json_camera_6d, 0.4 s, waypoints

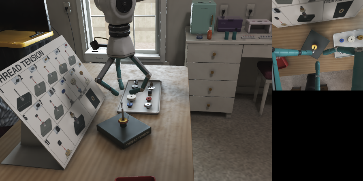R -39 26 789, 3 89 45, 73 -33 60, 38, tips 0 -25 167, 21 12 167, -22 13 168. Base. Camera 494, -3 -89 -45
{"arm": {"position": [-0.039, 0.026, 0.789], "rotation": [-0.686, -0.306, 0.661, 0.727, -0.330, 0.602], "gripper": 0.038, "thumb": [0.000, -0.025, 0.167], "index": [0.021, 0.012, 0.167], "middle": [-0.022, 0.013, 0.168]}, "base": [0.000, 0.000, 0.000]}

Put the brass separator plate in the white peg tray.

{"arm": {"position": [-0.043, 0.049, 0.783], "rotation": [-0.679, -0.307, 0.666, 0.733, -0.328, 0.596], "gripper": 0.037, "thumb": [0.000, -0.025, 0.167], "index": [0.022, 0.012, 0.167], "middle": [-0.022, 0.013, 0.168]}, "base": [0.000, 0.000, 0.000]}
